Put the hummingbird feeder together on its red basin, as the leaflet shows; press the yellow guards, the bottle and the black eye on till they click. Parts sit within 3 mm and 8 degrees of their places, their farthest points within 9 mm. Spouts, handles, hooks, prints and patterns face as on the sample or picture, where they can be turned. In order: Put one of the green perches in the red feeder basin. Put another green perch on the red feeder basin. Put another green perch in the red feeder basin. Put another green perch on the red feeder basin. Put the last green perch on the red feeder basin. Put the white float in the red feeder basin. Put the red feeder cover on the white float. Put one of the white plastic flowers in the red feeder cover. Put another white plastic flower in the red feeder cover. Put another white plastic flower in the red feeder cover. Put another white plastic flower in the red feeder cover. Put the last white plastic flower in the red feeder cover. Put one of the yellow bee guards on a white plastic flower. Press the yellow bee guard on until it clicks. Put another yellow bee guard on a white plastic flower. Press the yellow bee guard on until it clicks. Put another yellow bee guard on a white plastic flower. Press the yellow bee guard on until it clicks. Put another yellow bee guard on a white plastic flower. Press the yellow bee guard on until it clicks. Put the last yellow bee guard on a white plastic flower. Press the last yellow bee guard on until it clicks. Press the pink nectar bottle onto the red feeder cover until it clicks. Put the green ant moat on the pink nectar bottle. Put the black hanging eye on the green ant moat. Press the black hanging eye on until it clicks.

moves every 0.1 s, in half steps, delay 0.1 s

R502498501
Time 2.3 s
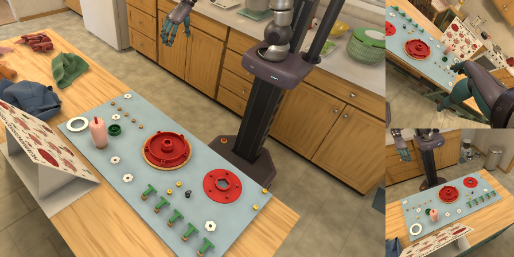C546 R497630504500600500436500423096t515488623i521606624m504606625r487607622l472604602e589536530

B504502500
B514506500
R501500498 B528511500
B541517500
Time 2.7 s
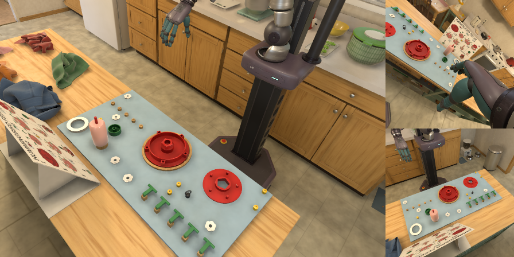C546 R497630503500600500436500423096t515488623i521606624m504606625r487607622l472604602e589536528

B551521500
B557524500
B559524500
B556523500
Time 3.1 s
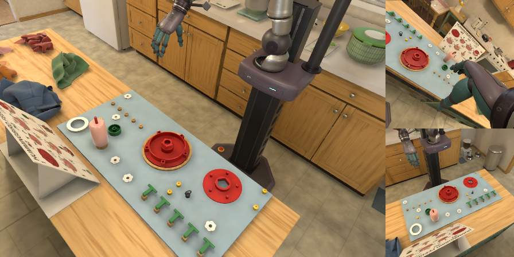C546 R490630482500600500436500423096t515488623i521606624m504606625r487607622l472604602e583536508

B550520500
B540516500
B527511500
B513505500
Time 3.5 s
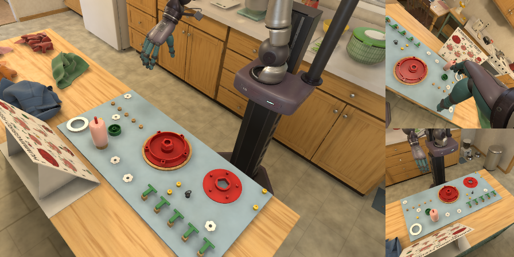C546 R483630459500600500436501423096t515488623i521606624m504606625r487607622l472604602e576536486

hold
hold
hold
hold
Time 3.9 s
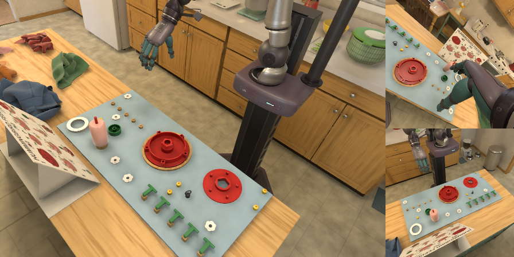C546 R483630458500600500436500423096t515488623i521606624m504606625r487607622l472604602e575536483

hold
hold
hold
hold
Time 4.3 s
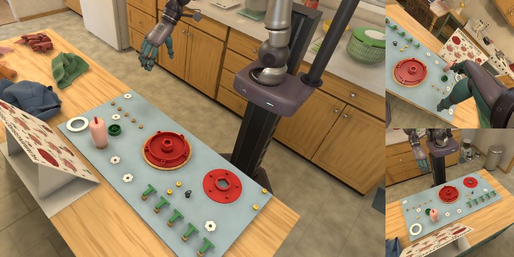C546 R482630457500600500436500423096t515488623i521606624m504606625r487607622l472604602e575536483

hold
Ri501500500r500495501
Rm501500500r500472499l501485506
Ri502500500m502500500r501440477l505454502
Rr502441452l507436478
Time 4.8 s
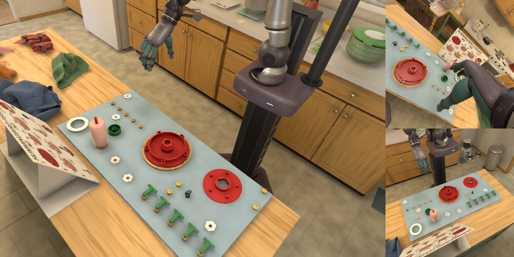C546 R482630457500600500436500423096t515488623i522605624m504606625r487589622l472596606e575536483

Rr504465447l506452454
Rr502491466l504479458
Rl501499476
hold
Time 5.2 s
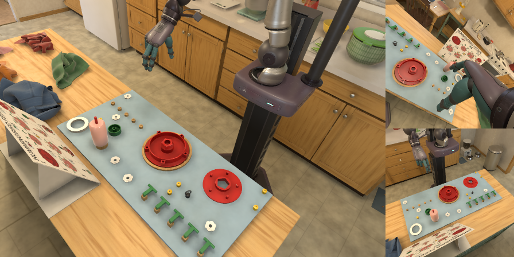C546 R482630457500600500436500423096t515488623i523606624m506606625r490540569l478538567e575536483

R501492496r500500499
R503476488500504500500l501500499
R508474471500512500500t500509501i501488501m500491500
R514496440500526500500t500512501i501485501m500488500
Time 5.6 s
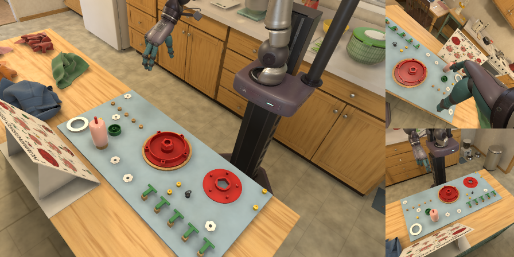C546 R482629457500600500435500424096t515488623i523606624m506606625r490540567l479539560e575536483

R519528412500536500500t500513501i500487500m500488500
R522552392500544500500t500512500i500489500m500488500
R523560390500546500500t500513500i500488500m500488500
R520556400499542502500t500513500i500487500m500488500
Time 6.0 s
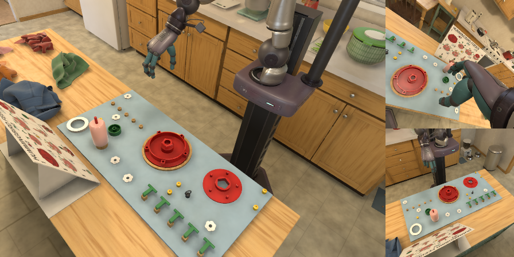C546 R485631445501600500423501436074t515502624i524589625m506592625r490540566l479539560e578536479

R517548411499536502500t500512500i500488500m501488500
R515542421499532502500t500511500i500488500m501488500
R516542424498530499500t500510500i500490500m500488500
R516540425498530501500t500509500i500495500m500493500e477506444
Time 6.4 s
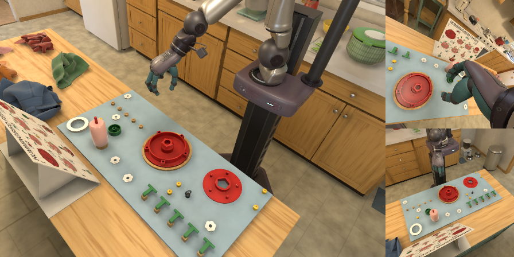C546 R488641428501600501410501456040t515518624i524571625m507575625r490540566l479539560e575536474

R516542424498530501500t500503500i500497500m500495500e478510434
R517544422499534502500t500503500m500496500
R516546415500536500500t500503499i500497499m500497499r500500499l500500499
R518550408499538502500t500503500i500499500m500498500
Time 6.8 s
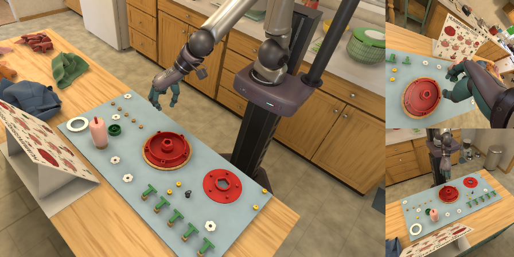C546 R490649416501600500404501472028t515524624i524567625m506568625r490540566l479539560e571537464

R521556398499542502500t501510498i499495499m500495498
R523562390499546502500t500501500i500501500m500500501
R524564384499548502500m500501500
R522566384499548502500
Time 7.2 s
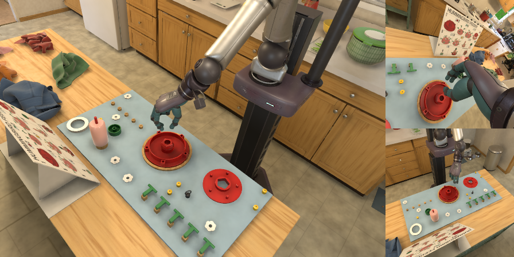C546 R493657401501600500400501492018t516531623i523564625m506564624r490540566l479539559e569542445

R524566384500548500500m500501500
R524566384500548500500
R524566384498548499500e482588394
R524568384500548500500
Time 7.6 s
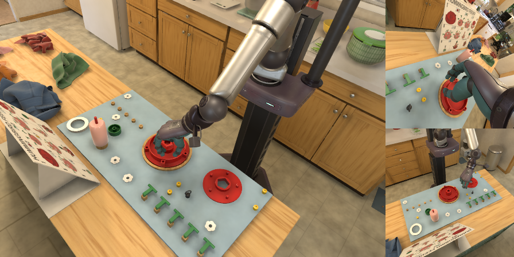C546 R496667382500600500402500519024t515528624i524567625m506567625r490540566l479539559e568554425

R524568386498548499500
R524568386500548500500
R524566386498546499500
R523568390500544500500
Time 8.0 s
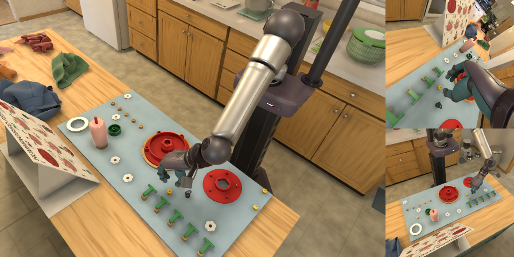C546 R500679363500600500411500545024t515528624i524567625m506567625r490540566l479539559e565570409

R519574404498540499500
R516574425498532499500
R510564455
R503544480
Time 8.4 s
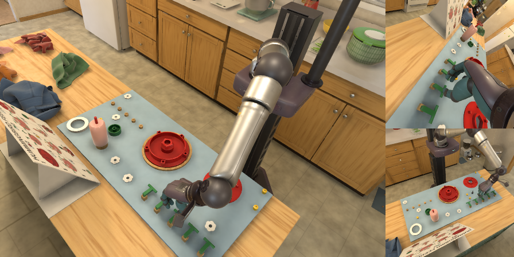C546 R504692345500600500425500566024t515528624i524567625m506567625r490540566l479539559e563593397

hold
R500508500
R499500502500500500500
hold
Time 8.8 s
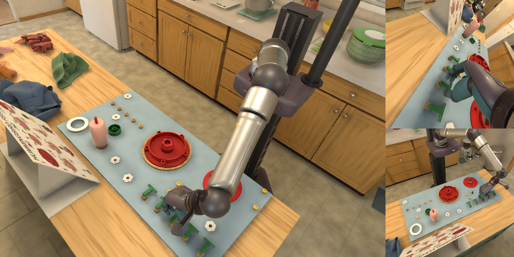C546 R504697343500600500426500568024t515528624i524567625m506567625r490540566l479539559e562601395

hold
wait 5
R501496504
R500496506
hold
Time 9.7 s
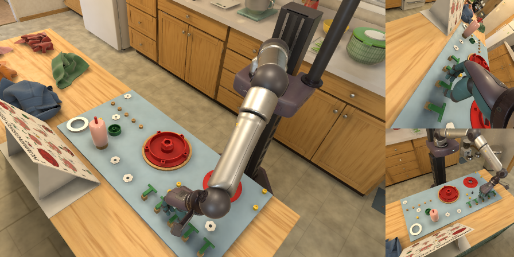C546 R504696343500600500426500568024t515528624i524567625m506567625r490540566l479539559e562601395

hold
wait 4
R499512504
R497526503500502500500
R497534503
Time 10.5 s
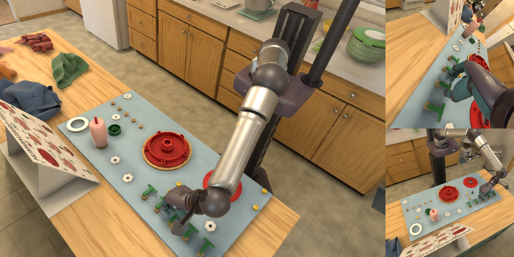C546 R504696343500600500426500568024t515528624i524567625m506567625r490540566l479539559e562601395

R497530503
hold
hold
hold
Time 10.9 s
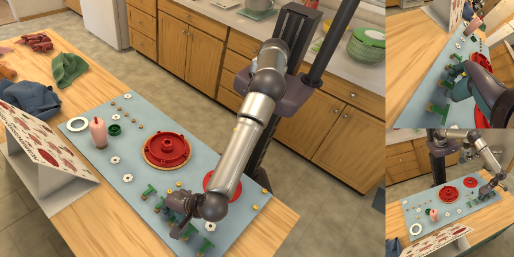C546 R504702343500600500427500568024t515528624i524567625m506567625r490540566l479539559e561605394

Rt500504500i500497500m500495500
hold
Ri500497500m500495500
Rt500503500i500496500m500495500
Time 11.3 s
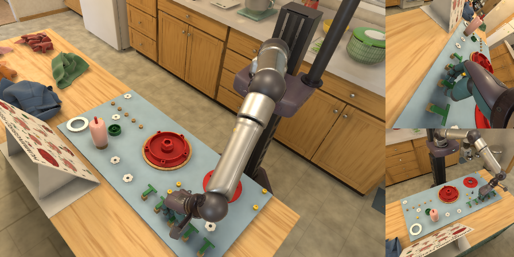C546 R504702343500600500427500568018t515531624i524564625m506563625r490540566l479539559e561605394

Rt500503500m500495500
Ri500496500m500495500
Rt500503500i500496500m500495500
Rt500499500i500496500m500500499
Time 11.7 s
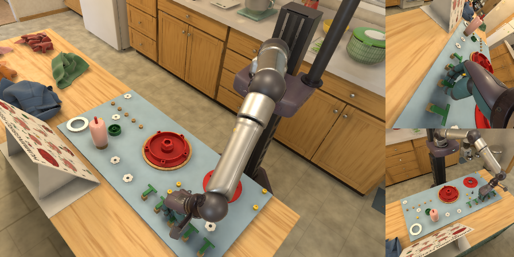C546 R504702343500600500427500568011t515533624i524560625m507558626r490540566l479539559e561605394

Ri500496500m500500499
R501500502t500501500i500501500m500498499
Rt500508498i499498499m499494499
Rt501515496i499495498m499492497r500500497l501500498
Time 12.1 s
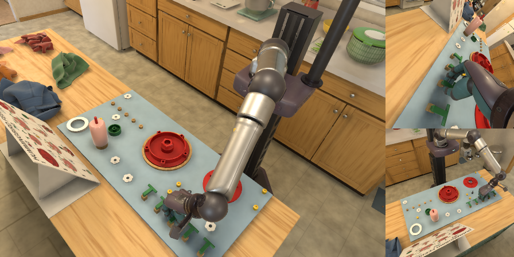C546 R503702343500600500427500568011t515532624i524558625m507557625r490540566l479539559e561605394

R501496502t501517494i498492497m499491496
R501482504r500500497l501500497
R501464504m500491496r500500497l501500497
R497442510499494502500i499492497
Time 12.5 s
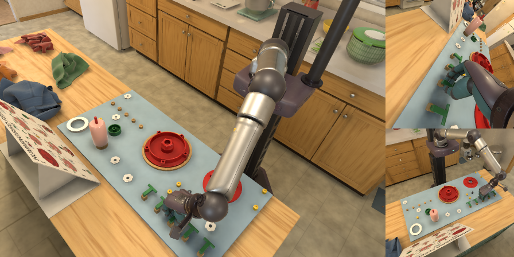C546 R504701343500600500427500568007t516535624i523558625m506556625r490540563l479539557e562605394

R493430517499486502500r500500497l500500498
R486442529499472502500r500501497l500500498e504418526
R481466542500460500500e502418532
R477486550500452500500r500501498l500501498
